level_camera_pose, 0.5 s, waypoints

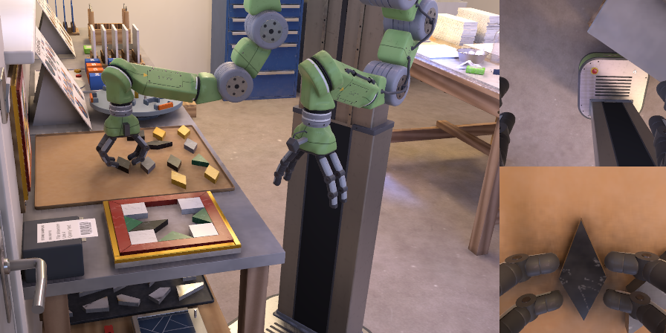R -322 668 1518, 0 100 0, 89 0 46, 35, tips 18 -26 131, 18 25 131, -18 25 131, -18 -26 131. L 155 544 1153, 0 100 0, -76 0 65, 126, tips 18 74 147, 18 -74 147, -18 -74 147, -18 74 147. Base. Camera 682, 2 40 92, 100 -5 0
R420667629500600500589500546035t500500500i500500500m500500500r500500500 L539636538500600500424500565126t500500500i500500500m500500500r500500500 B500500500

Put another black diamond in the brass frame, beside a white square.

R420667629500600500589500546023t500507500i500494500m500494500r500506500
